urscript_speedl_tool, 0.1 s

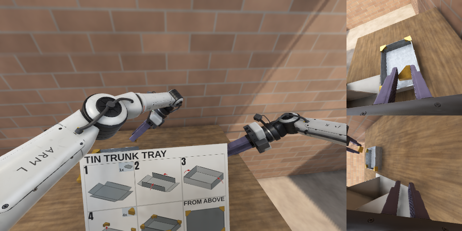R 220 417 353, -79 62 1, 62 79 0, 20. L -184 385 423, -73 66 -19, -6 21 97, 31. Base. Camera 531, 0 54 84, 100 0 0

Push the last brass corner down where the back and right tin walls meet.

speedl(in_tool([0.000, 0.000, 0.000, 0.00, 0.00, 0.00]), a=5) # right
rq_move(215) # right
speedl(in_tool([-0.073, 0.072, 0.115, -0.37, -0.37, -0.49]), a=5) # left
rq_move(255) # left
set_base([0.000, 0.000, 0.00])
